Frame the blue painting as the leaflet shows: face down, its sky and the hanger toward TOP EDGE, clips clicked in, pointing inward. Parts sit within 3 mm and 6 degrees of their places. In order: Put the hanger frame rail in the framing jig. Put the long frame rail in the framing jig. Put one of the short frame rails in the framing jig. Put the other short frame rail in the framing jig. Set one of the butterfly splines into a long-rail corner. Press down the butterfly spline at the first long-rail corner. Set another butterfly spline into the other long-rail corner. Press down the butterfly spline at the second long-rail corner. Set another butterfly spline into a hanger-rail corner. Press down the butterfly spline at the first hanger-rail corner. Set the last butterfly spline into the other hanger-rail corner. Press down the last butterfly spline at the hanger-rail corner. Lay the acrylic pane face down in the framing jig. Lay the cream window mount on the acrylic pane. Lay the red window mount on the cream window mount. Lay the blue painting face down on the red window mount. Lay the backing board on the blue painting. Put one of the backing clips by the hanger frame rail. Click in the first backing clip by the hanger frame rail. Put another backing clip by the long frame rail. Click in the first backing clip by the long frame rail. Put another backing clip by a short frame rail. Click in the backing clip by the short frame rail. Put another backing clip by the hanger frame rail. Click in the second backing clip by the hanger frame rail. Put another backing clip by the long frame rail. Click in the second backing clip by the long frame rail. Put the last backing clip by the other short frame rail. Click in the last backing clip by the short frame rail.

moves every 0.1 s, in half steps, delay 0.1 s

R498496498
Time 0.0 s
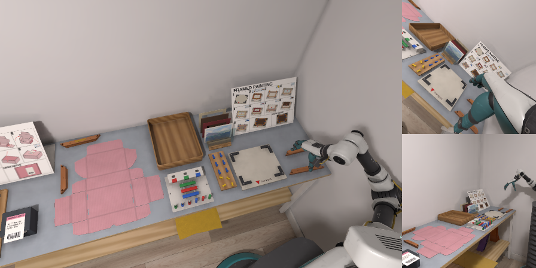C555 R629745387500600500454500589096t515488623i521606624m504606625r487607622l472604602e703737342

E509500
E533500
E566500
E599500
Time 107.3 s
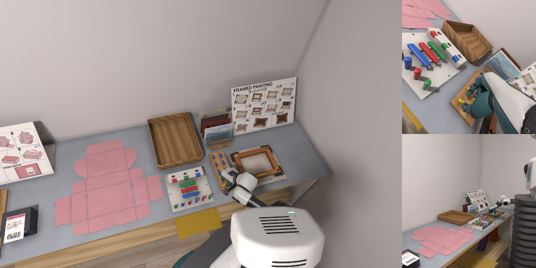C555 R552812386499600502445498583008t515531625i515563626m506544574r490541566l479540559e618755305

hold
hold
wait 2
R498498502
hold
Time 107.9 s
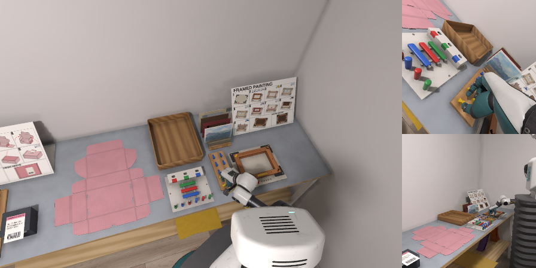C555 R552812386499600502445498583008t515531625i515563626m506544574r490541566l479540559e618755305

R496498502
hold
hold
R498514500
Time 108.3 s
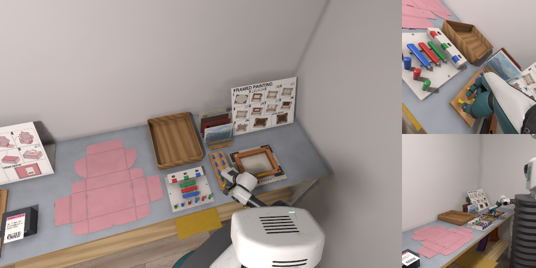C555 R552812386499600502445498583008t515531625i515563626m506544574r490541566l479540559e617755305

R498526502500502502500
R498528502
R498522500
hold
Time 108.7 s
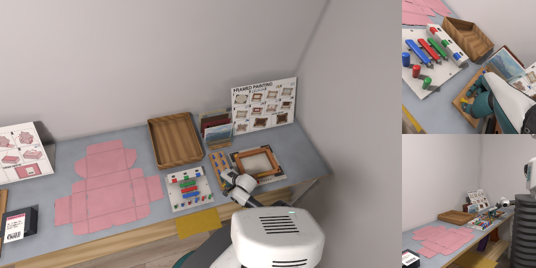C555 R551817386498600501445498584008t515531625i515563626m506544574r490541566l479540559e615756304

R498502500
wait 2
R498496502500500498500t500506500i501494500
hold
Rt500506500i501494500
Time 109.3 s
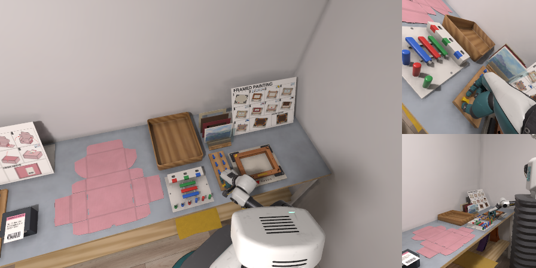C555 R552818386499600501445498584008t515531625i515563626m506544574r490541566l479540559e614757303

Rt500506500i500494500
Rt500506500i500494500
Rt500503499i500495499
Rt501507497i502492497m500500499r500500499
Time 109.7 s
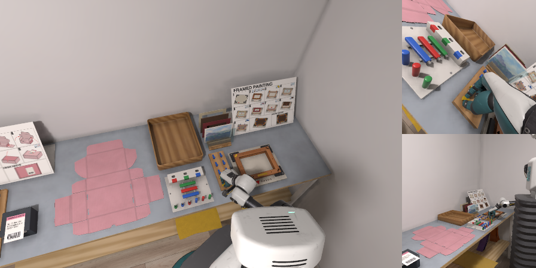C555 R551818387499600501445498584000t515537625i516556627m506544574r490541566l479540559e614757303

R500498500t502513495i502488495m500500497r500500497l500500497
R498490500t502519493i502488494
R502480504500502500500m500500497r500500497
R523468522498512500500i502490495m500500497r500500497l501500498
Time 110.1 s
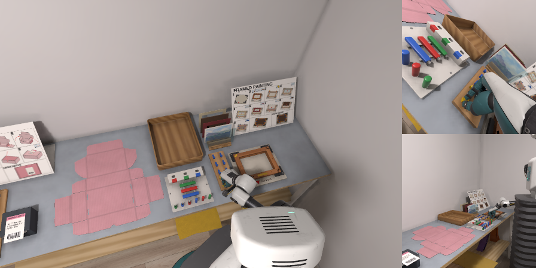C555 R552818387499600501445498584000t515536625i517552626m506544572r490541564l479540558e615757304

R547458541498524500500t503515494i503487494m500500497l501501498
R568470561498534502500t503513495i503485494m500500497r499500497l501501498
R580488571496540504500m500500497r499500497l500500498
R583496576496542502500
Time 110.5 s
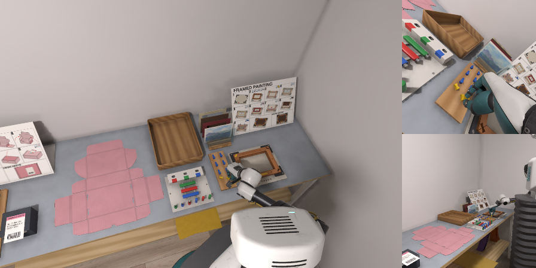C555 R561811395498600500460499592000t515540624i518555626m506544568r490541561l479540555e625748313

R583496576498544502500m500500497r500501497l500500498
R581494575498544502500
R583494576498544502500m500500497l500501498
R583496574498542502500
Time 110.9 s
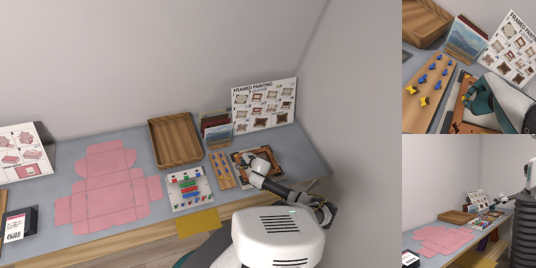C555 R578811410496600498487501599000t515539624i518555626m506544566r490541558l479540553e631738326

R583496574496542502500m500501498r500501499l500501499
R583496574496542502500
R585494576498544502500
R583494576498544500500
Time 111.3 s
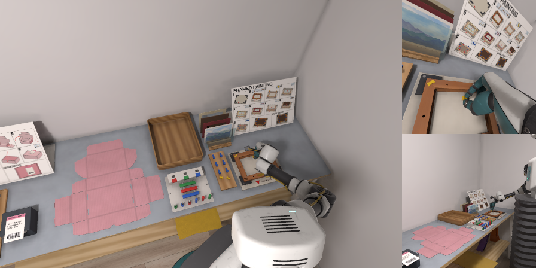C555 R599810428492600497523505597000t515539624i518555626m506545563r490542556l478541551e628735335

R580496571498542500500
R561502554498532502500
R542508535498522500500
R519512515
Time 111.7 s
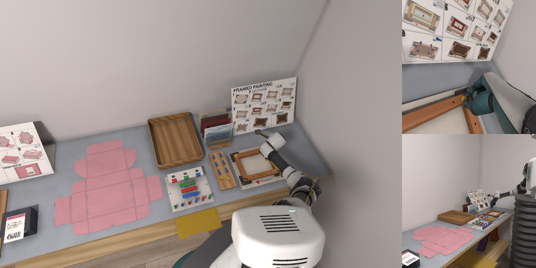C555 R616810444489599497550508586000t515539624i518555626m506545563r490542556l478541551e618738345

R502512500500502498500
R496506496
hold
R496498498t503513496r499501499
